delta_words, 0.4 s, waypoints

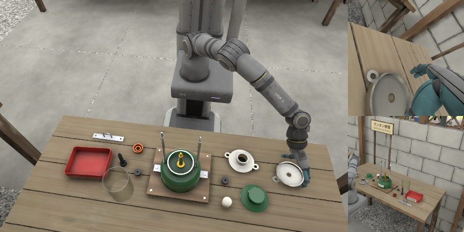R 435 831 357, -13 99 -7, 31 -2 -95, 81, tips 12 -25 95, 18 103 95, 3 104 96. Base. Camera 868, -2 80 60, 100 2 0

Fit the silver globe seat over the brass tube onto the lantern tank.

R down 8t500500500i500500499m500500500 B500500500
